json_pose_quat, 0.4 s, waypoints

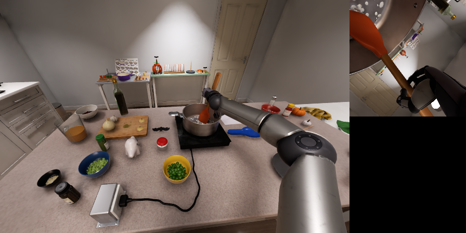R 748 -294 1179, 67 -72 -18, 73 68 0, 7, tips 16 25 90, 15 52 91, 5 38 53, -8 37 47. Base. Head -6 35. Camera 139 -11 1464, 81 -8 -58, -10 -99 0
{"arm": {"position": [0.748, -0.294, 1.179], "rotation": [0.587, 0.305, 0.705, -0.255], "gripper": 0.007, "thumb": [0.016, 0.025, 0.090], "index": [0.015, 0.052, 0.091], "middle": [0.005, 0.038, 0.053], "ring": [-0.008, 0.037, 0.047]}, "base": [0.000, 0.000, 0.000], "head": [-0.100, 0.617]}

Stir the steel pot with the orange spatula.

{"arm": {"position": [0.766, -0.261, 1.179], "rotation": [0.586, 0.305, 0.706, -0.256], "gripper": 0.000, "thumb": [0.018, 0.048, 0.077], "index": [0.021, 0.029, 0.073]}}
